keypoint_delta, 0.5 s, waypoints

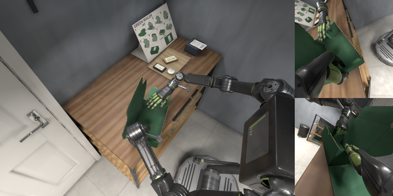R 85 896 564, -26 90 -35, -72 -42 -56, 28, tips 53 105 74, 27 143 97, 4 153 102, -18 145 97, -39 123 85. L -14 859 330, -7 97 -23, -31 -24 -92, 5, tips 16 -33 124, 16 -62 124, 6 -45 67, -10 -42 58, -22 -41 52. Base. Camera 1770, 0 82 58, 100 0 0

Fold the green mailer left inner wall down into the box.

R499517499506503505500500499t503499502i500500500m500500500r500500501l499501497 L500500500498500496501502505t500500500i500499500m500501502r500501504l501501503 B500500500
